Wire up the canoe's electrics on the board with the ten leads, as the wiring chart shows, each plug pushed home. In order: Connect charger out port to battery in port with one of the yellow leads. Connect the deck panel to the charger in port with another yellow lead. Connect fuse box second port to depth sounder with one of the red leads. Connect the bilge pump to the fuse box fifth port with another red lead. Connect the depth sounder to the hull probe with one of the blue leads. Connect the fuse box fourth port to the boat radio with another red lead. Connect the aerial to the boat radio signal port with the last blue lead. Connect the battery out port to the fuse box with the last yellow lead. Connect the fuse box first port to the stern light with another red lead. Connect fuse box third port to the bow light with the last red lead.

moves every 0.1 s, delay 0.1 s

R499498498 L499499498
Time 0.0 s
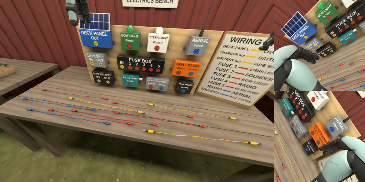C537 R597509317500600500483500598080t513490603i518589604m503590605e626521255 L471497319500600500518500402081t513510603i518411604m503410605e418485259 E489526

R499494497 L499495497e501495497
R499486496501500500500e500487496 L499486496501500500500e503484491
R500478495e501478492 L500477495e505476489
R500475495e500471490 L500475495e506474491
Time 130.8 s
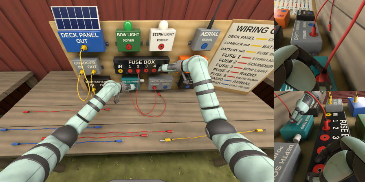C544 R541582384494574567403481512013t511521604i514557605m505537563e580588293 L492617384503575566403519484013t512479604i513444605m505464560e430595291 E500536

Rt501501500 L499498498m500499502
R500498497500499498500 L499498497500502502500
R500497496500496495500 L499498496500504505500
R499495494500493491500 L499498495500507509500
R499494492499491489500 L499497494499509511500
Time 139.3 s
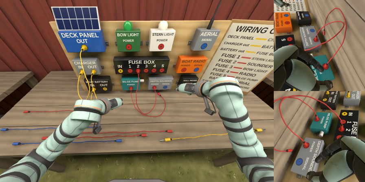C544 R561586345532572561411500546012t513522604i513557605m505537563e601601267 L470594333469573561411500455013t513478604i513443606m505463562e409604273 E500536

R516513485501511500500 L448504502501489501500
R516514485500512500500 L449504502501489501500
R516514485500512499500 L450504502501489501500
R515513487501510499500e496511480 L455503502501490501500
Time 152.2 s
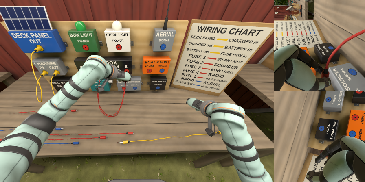C544 R575598333550571549430500572012t513522604i513557605m505537563e601610248 L486580363498576565400499498003t513473604i513452605m506462553e413579296 E500536

L500498508
L499498505
L499498502
hold
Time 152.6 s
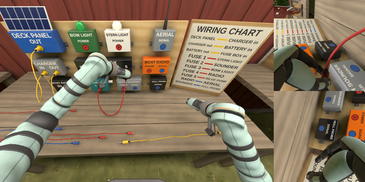C544 R575598333550571549430500572012t513522604i513557605m505537563e601610248 L486579367499576565400500498003t513473604i513452605m506462553e415578298 E500536

hold
L500498504
L500499509
L500499514
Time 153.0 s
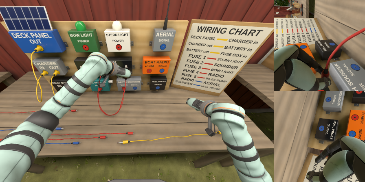C544 R575598333550571549430500572012t513522604i513557605m505537563e601610248 L486579369499576565400500498003t513473604i513452605m506462553e416578298 E500536

L500498517499500500500
L500498516
L499498513
L499498509500499500500
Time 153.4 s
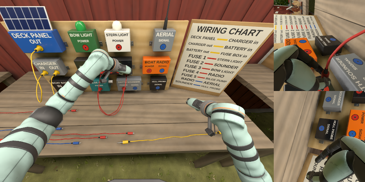C544 R575598333550571549430500572012t513522604i513557605m505537563e601610248 L486580376499577564400500498003t513473604i513452605m506462553e419575301 E500536

L499498506
L499498505
L498498505
L498499505
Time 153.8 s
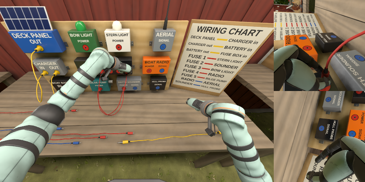C544 R575598333550571549430500572012t513522604i513557605m505537563e601610248 L486579379498577564400500498003t514473604i513452605m506462553e421574302 E500536

L498500504t500480492i503518492
L498500503
hold
hold
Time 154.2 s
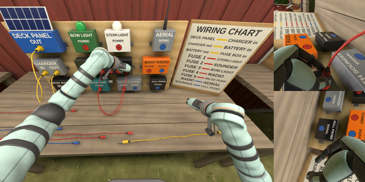C544 R575598333550571549430500572012t513522604i513557605m505537563e601610249 L486580381498577564400500498003t515472604i518452606m506462553e422574303 E500536

hold
hold
hold
L501499501
L501498501
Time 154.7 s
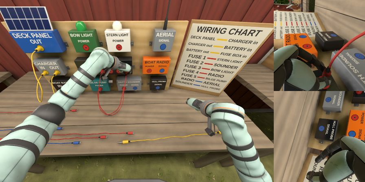C544 R575598333550571549430500572012t513522604i513557605m505537563e601610249 L486579381498577564400500497003t515472604i519452606m506462553e422574303 E500536

L501498501
L501498502t501481492i498519491
L501499503
hold
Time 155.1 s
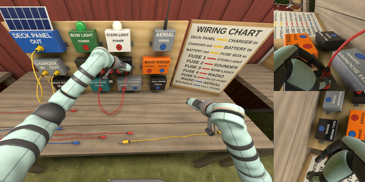C544 R575598333550571549430500572012t513522604i513557605m505537563e601610249 L486579381498577564400500497003t515472604i518452606m506462553e423573303 E500536

L499500503
hold
hold
hold
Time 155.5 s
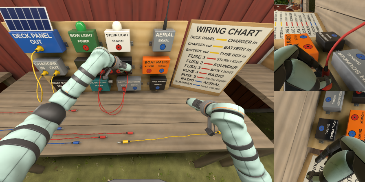C544 R575598333550571549430500572012t513522604i513557605m505537563e601610249 L487579381498577564400500498003t517472604i514452605m506462553e423573303 E500536

hold
L497500501t498481493i503519492
L497500499
L497499499
L496499500
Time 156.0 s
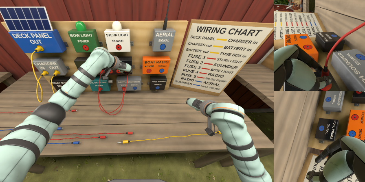C544 R575598333550571549430500572012t513522604i513557605m505537563e600610249 L486579381498577564400500498003t515471604i513451606m506462553e422573303 E500536

hold
L497499501
L497499502
hold
hold
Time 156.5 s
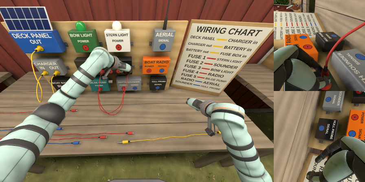C544 R575598333550571549430500572012t513522604i513557605m505537563e600610249 L486579381499577564400500498002t515471604i513451606m506462553e422573303 E500536

Lt500475488i506527485
L496499502t500473487i506529484
L496499502500500502500
L496500503500500504500i506529484
L496500504500500508500
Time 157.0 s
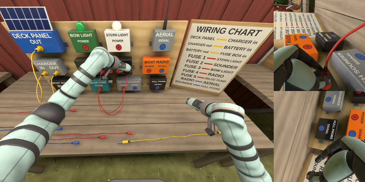C544 R575598333550571549430500572012t513522604i513557605m505537563e600610249 L486579381498577564400499498002t515471604i514451605m506462553e422573303 E500536

L496500505500499511500
L497500505500499508500
L496500504500499501500
L495499504501500493500
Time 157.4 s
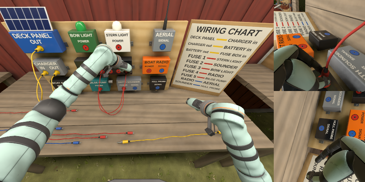C544 R575598333550571549430500572012t513522604i513557605m505537563e600610249 L485579382489576564401487498002t513471604i514451605m506462553e424569305 E500536

L494499504501500487500
L494500504501499484500
L494501504501499484500
L494501504501500487500
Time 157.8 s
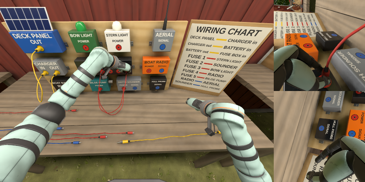C544 R575598333550571549430500572012t513522604i513557605m505537563e600610249 L485579382502577564400504498002t514471604i514451606m506462553e422574303 E500536

L495500504501500490500
hold
L496500504500499498500
hold
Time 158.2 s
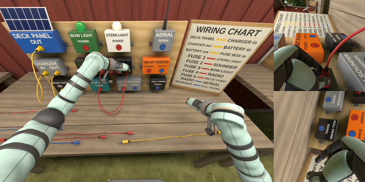C544 R575598333550571549430500572012t513522604i513557605m505537563e600610249 L485579382513575564402518499002t514471604i514451606m506462553e420578301 E500536

hold
L497500505500499504500
L497500505500499508500
L498500506500500512500
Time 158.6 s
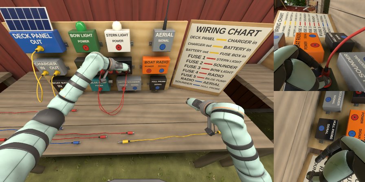C544 R575598333550571549430500572012t513522604i513557605m505537563e600610250 L485579382512576564401517498002t514471604i514451606m506462553e420578301 E500536

L498500506500500515500
L497501506500499514500t502473487
L497501506500499510500
L496501506500499506500
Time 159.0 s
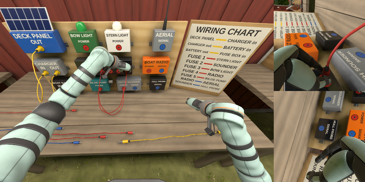C544 R575598334550571550430500572012t513522604i513557605m505537563e600610250 L485579383497577564400498498002t516471604i514451606m506462553e423572305 E500536

hold
hold
L495501504500500500500t499485495i503516494
L496501503500500499500t499500500i500501500
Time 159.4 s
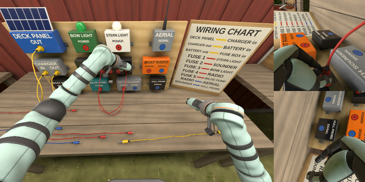C544 R575598334550571550430500572012t513522604i513557605m505537563e600610250 L485579383493576564400493498002t518471604i514451605m506462553e423570305 E500536

L496501502500499498500t500501500i499499500
L497501499500499497500t499502500i498499499
L499499495501500496500t500503500i499500499
L499497493501500497500t500503500i499499499
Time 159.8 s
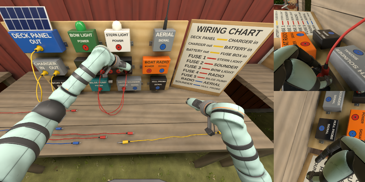C544 R575598333550571549430500572012t513522604i513557605m505537563e600610248 L485579383496577564400496498005t517472604i514448606m506462553e423571303 E500536

L499495493500500498500t498505500i499495499m500501504e501505498
L500495493t497504500i499495499m500501503
L500493490t497503501m500501506
L499489486500499500500t497501500i500499500m500501506
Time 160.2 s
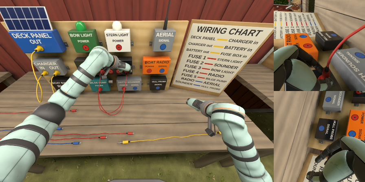C544 R575598333550571549430500572012t513522604i513557605m505537563e601610248 L486579380498577564400499498011t516477604i513444605m506463555e422573302 E500536

L497486478501497500500t498500500m500500503
L495486469501495500500m500500502
L493487460500493500500m500500502
L491488454500491500500
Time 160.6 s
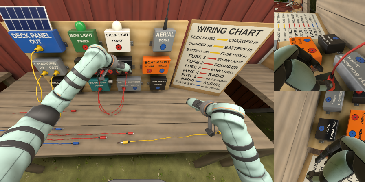C544 R575598333550571549430500572012t513522604i513557605m505537563e601610248 L484574371495576565400499494012t513478604i513443605m506464560e416573300 E500536

L489491452501490501500
L489493451501489501500e480499490
L488495451500488500500e482497491
L486496453501487500500e482492492
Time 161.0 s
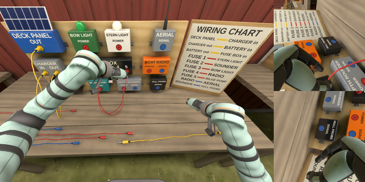C544 R575598333550571549430500572012t513522604i513557605m505537563e601610248 L480570351485575565402499479012t513478604i513443605m506464562e406573296 E500536

L481499460501488501500e481492491
L475504468500489501500
L467510479500490501500
L461515489500491501500
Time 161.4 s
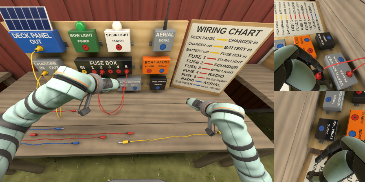C544 R575598333550571549430500571012t513522604i513557605m505537563e601610248 L471570334473573563408499462012t513478604i513443605m506464562e397571291 E500536

L456518496500491501500
L454519499500491500500e472514459
L454520501501492501500
L455520501501492501500
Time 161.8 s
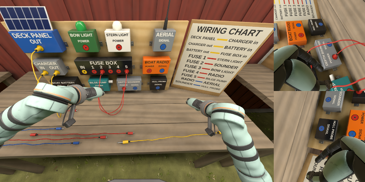C544 R575598333550571549430500571012t513522604i513557605m505537563e601610248 L452578331465573559414499450012t513478604i513443605m506464562e384574276 E500536

L454520501501492501500
L454520501501492501500
L455520501501492501500e489507460
L456520501501492501500
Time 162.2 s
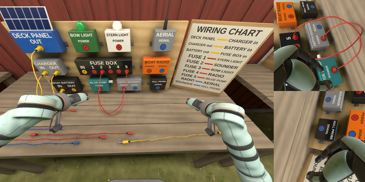C544 R575598333550571549430500571012t513522604i513557605m505537563e601610248 L432588333458572555420499440012t513478604i513443605m506464562e374577256 E500536

L460518500501492501500
L466514500501493501500
L476510500
L486506500501497501500
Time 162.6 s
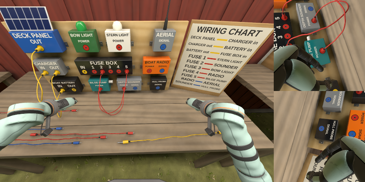C544 R575598333550571549430500571012t513522604i513557605m505537563e601610249 L414596333452571551427500432012t513478604i513443605m506464562e371579242 E500536

L493502499
L498499499500499500500
L501498499
hold
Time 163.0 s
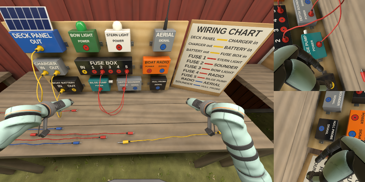C544 R575598333550571549430500572012t513522604i513557605m505537563e601610249 L410598333450570550429500430012t513478604i513443605m506464562e371579239 E500536

hold
hold
L501499499
L502499499
hold
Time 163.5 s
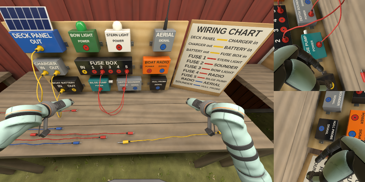C544 R575598333550571549430500572012t513522604i513557605m505537563e601610249 L410598333450570550429500430012t513478604i513443605m506464562e371579239 E500536

hold
hold
B500501500
B498506500
B496513500
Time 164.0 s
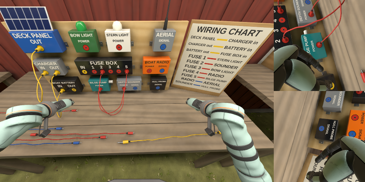C544 R575598333550571549430500572012t513522604i513557605m505537563e601610249 L410598333450570550429499430012t513478604i513443605m506464562e371579239 E500536

B495521500
L496499498 B493528500
B491534500
B490539500
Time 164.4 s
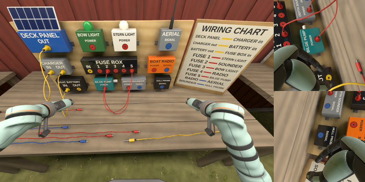C544 R575598333550571549430500571012t513522604i513557605m505537563e602610249 L410598333450570550429499430012t513478604i513443605m506464562e372579239 E500536

B489545500
B487550500
B485554500
B484559500
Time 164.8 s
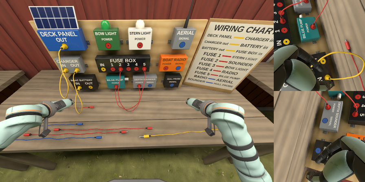C544 R575598333550571549430500572012t513522604i513557605m505537563e603610249 L410598333450570550429499430012t513478604i513443605m506464562e373579240 E500536

B484562500
B484565500
B483567500
B482568500
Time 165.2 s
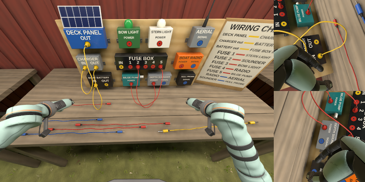C544 R575598333550571549430500572012t513522604i513557605m505537563e604610250 L410598333450570550429499430012t513478604i513443605m506464562e375579240 E500536

B482569500
B482569500
B482568500
B482566500
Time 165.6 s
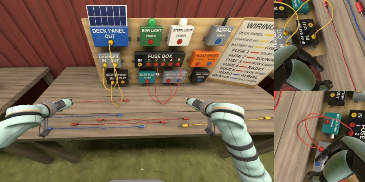C544 R575598333551571549430500572012t513522604i513557605m505537563e605610250 L410598333450570550429500430012t513478604i513443605m506464562e375579240 E500536

B483564500
B484561500
B485557500
B486553501
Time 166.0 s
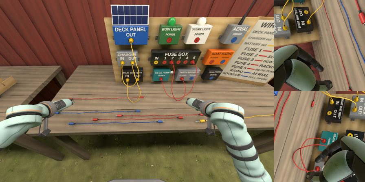C544 R575597333551571549430500572012t513522604i513557605m505537563e605610250 L410598334450570550429500430012t513478604i513443605m506464562e375579240 E500536

B488549501
B489543500
B490537499
B492531500
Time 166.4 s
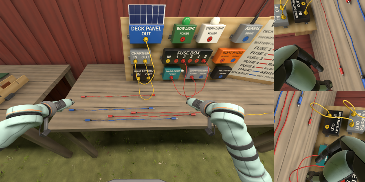C544 R575597333551571549430500572012t513522604i513557605m505537563e604610249 L411598334450571550429500430012t513478604i513443605m506464562e374579240 E500536

B494525500
B495518500
B497511500
hold
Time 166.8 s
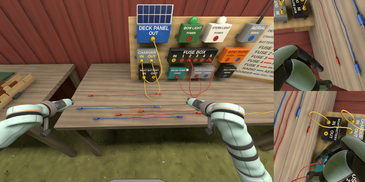C544 R576598333551571549430500572012t513522604i513557605m505537563e603610249 L411598334450571550429500430012t513478604i513443605m506464562e373579240 E500536

hold
hold
hold
hold
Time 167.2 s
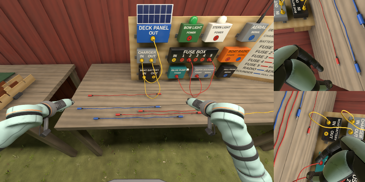C544 R575598333550571549430500572012t513522604i513557605m505537563e600610248 L410598333450570550429499430012t513478604i513443605m506464562e371579239 E500536

hold
hold
hold
hold
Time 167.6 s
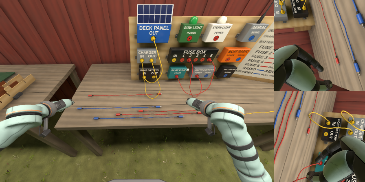C544 R575598333551571549430500572012t513522604i513557605m505537563e601610249 L410598333450570550429500430012t513478604i513443605m506464562e371579239 E500536

R497501501500502500500 L500500501500498500500
R492503504500504500500 L500502504500495500500
R486506508500508500500 L499506507500492500500
R480509512500511500500 L498509511500489500500
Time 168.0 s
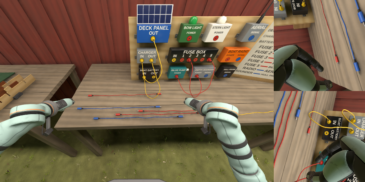C544 R573599335553571547434500575012t513522604i513557605m505537563e599611250 L410599335447571547433499426012t513478604i513443605m506464562e372581241 E500536

R475512516500513500500 L498512514500485500500
R472513517500515500500 L498513515500483500500
R473512515500514500500 L498512514501484500500
R477510513501512500500 L499509512501487500500
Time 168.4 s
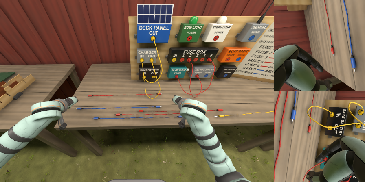C544 R562605341561571534451500587012t513522604i513557605m505537563e584615259 L408605341438571534451499413012t513478604i513443605m506464562e379590249 E500536

R484506509501509500500 L500506507500491500500
R491503505500505500500 L501503504500494501500
R496501501500502500500
L501498500
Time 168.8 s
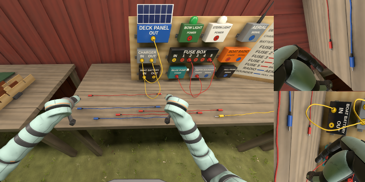C544 R556608345565571527461500592012t513522604i513557605m505537563e574616264 L408608344434570526463499407012t513478604i513443605m506464562e385595255 E500536

hold
hold
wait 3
R502499499
hold
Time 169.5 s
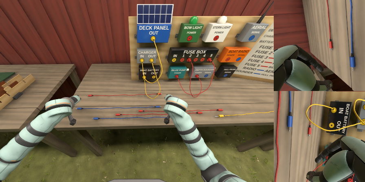C544 R556608345565571527461500592012t513522604i513557605m505537563e573616264 L408608344434570526463500407012t513478604i513443605m506464562e386595255 E500536

hold
hold
R497502502500502500500t500502500 L500502501500498500500t500499500i500501500
R492506505500505500500t501510497i501492498m500500498 L499506504500495500500t500489498i501510498m500500499
R484512509500508500500t500502500i500499500m500500499e485497510 L499511508500491499500t500498500i500502500m500500501
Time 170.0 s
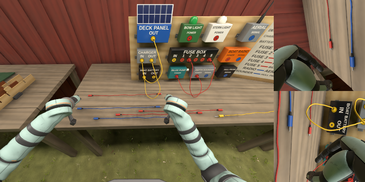C544 R555609346566571526462500593011t513523604i513557605m505537563e573616264 L408609345434570525464499407012t513478604i513443605m506464562e386596255 E500536

R478517512500511500500t501510497i501491498m500500498e486493517 L499517511500487499500t501488497i502511497m500500499
R473521516500514501500t499495501i499503501m500500501e483489523 L498521514501484500500t499505501i499496501m499500501
R472524518501516501500e472488523 L498524515501483500500
R474524515501515500500e468489517 L499523514500484500500t499508502
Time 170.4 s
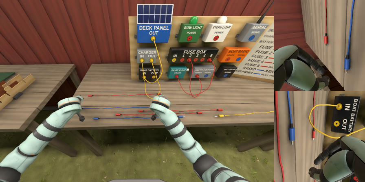C544 R546616351569571515478500598001t513530603i514551604m505537561e566613271 L407617349431571513482500402000t513469603i514451603m505464561e394601261 E500536

R478522512500512500500t500496501 L499522511500487500500
R485520508500508501500 L500520506501491501500
R491518504501504501500 L501517503501495501500
R497514501 L501513501
